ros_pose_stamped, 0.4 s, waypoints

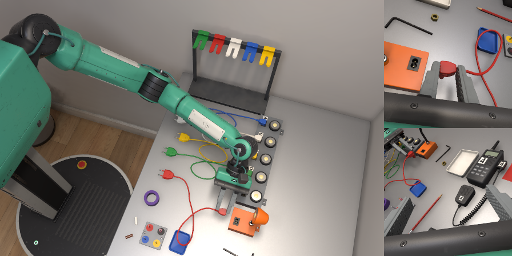R 611 -287 166, 45 76 -47, 74 -61 -27, 110. L 684 124 71, 1 -78 -62, -99 -11 12, 24. Camera 736 -194 1257, -19 41 -89, 92 39 -2
right_pose: {position: {x: 0.6110, y: -0.2868, z: 0.1655}, orientation: {x: -0.802, y: -0.304, z: -0.404, w: 0.319}}
right_gripper: {position: 0.1100}
left_pose: {position: {x: 0.6838, y: 0.1245, z: 0.0714}, orientation: {x: 0.687, y: -0.581, z: 0.284, w: 0.330}}
left_gripper: {position: 0.0244}

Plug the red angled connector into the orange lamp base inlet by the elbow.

right_pose: {position: {x: 0.6110, y: -0.2869, z: 0.1654}, orientation: {x: -0.802, y: -0.304, z: -0.404, w: 0.319}}
left_pose: {position: {x: 0.6866, y: 0.1191, z: 0.0744}, orientation: {x: 0.634, y: -0.616, z: 0.320, w: 0.340}}
left_gripper: {position: 0.0000}
